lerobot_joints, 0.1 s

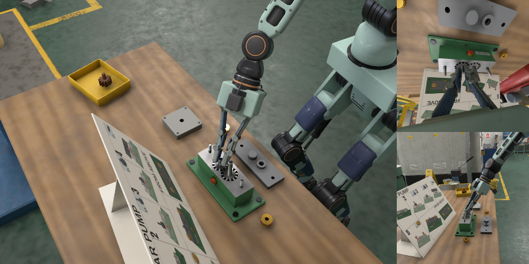R joints 3 29 8 111 57 16 96, 618 115 90, 48 32 -82, -56 83 0, 11. Torso joints 332. Camera 926 619 840, -29 -60 -75, -89 45 -1
{"j1.pos": 3.2, "j2.pos": 29.1, "j3.pos": 7.9, "j4.pos": 111.4, "j5.pos": 57.3, "j6.pos": 15.9, "j7.pos": 96.2, "grip.pos": 8, "t1.pos": 331.7}

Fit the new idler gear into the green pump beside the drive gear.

{"j1.pos": 3.2, "j2.pos": 29.1, "j3.pos": 8.0, "j4.pos": 111.4, "j5.pos": 57.4, "j6.pos": 15.9, "j7.pos": 96.1, "grip.pos": 17, "t1.pos": 331.7}
